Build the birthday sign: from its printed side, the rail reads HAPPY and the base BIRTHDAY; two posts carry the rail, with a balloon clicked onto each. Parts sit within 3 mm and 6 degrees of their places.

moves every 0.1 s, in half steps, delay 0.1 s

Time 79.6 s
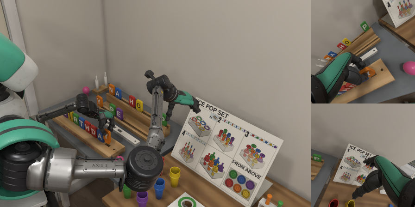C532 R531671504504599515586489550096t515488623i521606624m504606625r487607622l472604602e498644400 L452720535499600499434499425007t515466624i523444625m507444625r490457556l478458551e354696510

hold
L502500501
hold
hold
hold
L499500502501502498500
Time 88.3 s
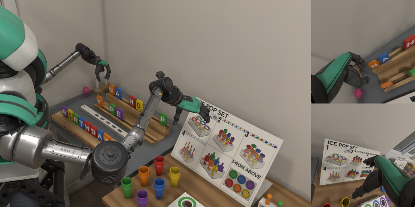C532 R539671494509599513597489521096t515488623i521606624m504606625r487607622l472604602e476644405 L432705643500600499433499426034t515478624i524428626m506428625r490460566l479461560e359683569

L450514613503490499500
L452514609500488500500
L456518600500488500500
L468524569502488501500
L484526537504490500500
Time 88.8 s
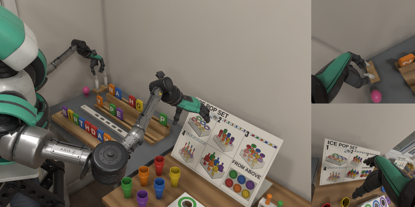C532 R539671494509599513597489521096t515488623i521606624m504606625r487607622l472604602e476644405 L420709668500600498440499420034t515478624i524428626m506428625r490460566l479461560e364675578

L494516513
L499506502502498501500
hold
hold
hold
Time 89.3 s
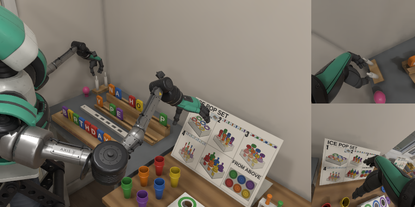C532 R539671494509599513597489521096t515488623i521606624m504606625r487607622l472604602e476644405 L419711670500600500442500418034t515478624i524428626m506428625r490460566l479461560e364675578

L498514499
L496528500
L494540498
L497542498
L498546499
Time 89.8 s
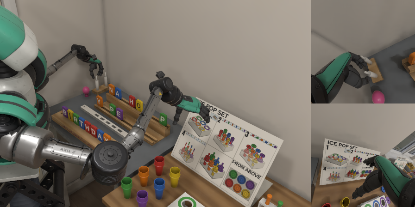C532 R539671494509599513597489521096t515488623i521606624m504606625r487607622l472604602e476644405 L418718670500600500442499419034t515478624i524428626m506428625r490460566l479461560e365677576

L500544500
L500538500
L501532498t500497500i500503500m500502500
L500520500t500495500i500506500m500505500
hold
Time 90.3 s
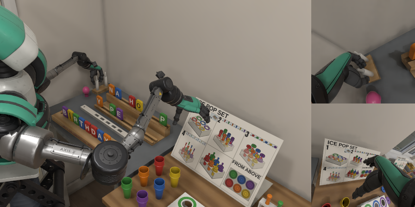C532 R539671494509599513597489521096t515488623i521606624m504606625r487607622l472604602e476644405 L419727670500600500442499419032t515476624i524429626m506429625r490460566l479461560e366678576

Lt500496500i500506500m500505500
Lt500496500i500506500m500505500
Li500506500m500505500
Lt500496500i500506500m500505500
Lt500496500i500506500m500505500
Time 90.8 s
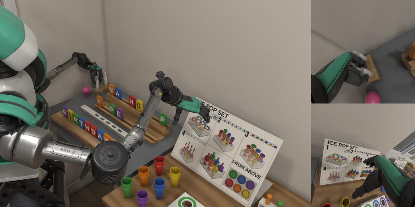C532 R539671494509599513597489521096t515488623i521606624m504606625r487607622l472604602e476644405 L419728670500600500442500418017t515470624i524439626m506437625r490460566l479461560e366679575

Lt500501500i500501499m500505500
Lm500505500
Lt500498499i499502499m500500499
Lt501490498i499506499m500501499l500500499
Lt501485496i499508498m500502498r500500497l501500497
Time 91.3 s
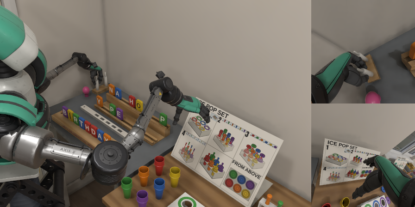C532 R539671494509599513597489521096t515488623i521606624m504606625r487607622l472604602e476644405 L419728670500600500442500418014t515471624i524441626m506442625r490460566l478461559e366679575

Lm500504499
L498496499t501488497i499508498m499504498r500500497
L500484500t502489497m499505498r500500497l501500498
L500466500l500500498
L500436500500498500500t503488497i498509497r500500497l500500498
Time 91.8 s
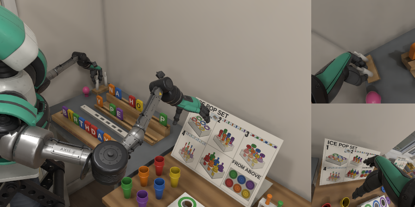C532 R539671494509599513597489521096t515488623i521606624m504606625r487607622l472604602e476644405 L419725670500600500442500418011t514469624i525441626m506443624r491460561l479461555e366678576

L499414497r500500497l500500498
L505398484500496500500t503487496i497510496l500499498
L511400464500496500500t503485496r500499498l500499498
L522434429500496500500t503484495i497511496m500505498l500499498
L532472397497496501500r499499499
